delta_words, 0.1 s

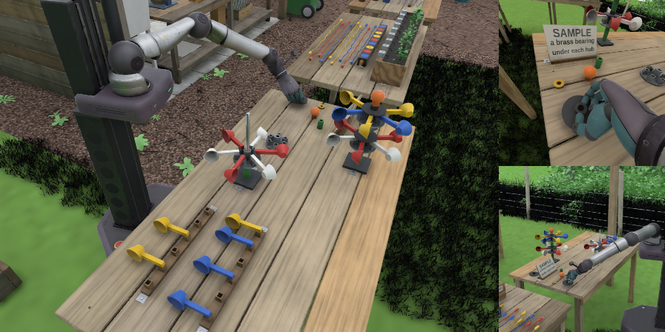R 251 800 1384, 44 88 17, 38 0 -93, 11, tips 18 28 107, 18 63 108, 7 44 68, -9 40 60, -21 39 54. Base. Camera 827, 1 66 75, 100 -2 0

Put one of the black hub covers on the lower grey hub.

R left 15 up 41 near 42 cw 5 close 11t500505497i501493497m500500497r500500499l500500498 B500500500
